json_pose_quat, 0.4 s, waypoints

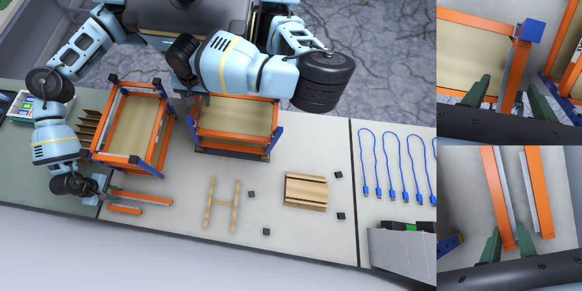R 623 -261 17, -1 27 -96, 100 3 0, 25. L 281 36 253, 0 0 -100, 3 -100 0, 64. Base. Camera 627 206 834, -33 -11 -94, -19 98 -5
{"right": {"position": [0.623, -0.261, 0.017], "rotation": [0.100, -0.690, -0.710, -0.097], "gripper": 0.025}, "left": {"position": [0.281, 0.036, 0.253], "rotation": [0.001, 1.000, 0.013, -0.001], "gripper": 0.064}, "base": [0.000, 0.000, 0.000]}

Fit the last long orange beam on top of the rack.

{"right": {"position": [0.625, -0.270, 0.132], "rotation": [0.100, -0.690, -0.710, -0.098], "gripper": 0.000}, "left": {"position": [0.292, 0.028, 0.299], "rotation": [0.001, 0.975, -0.221, 0.004]}}
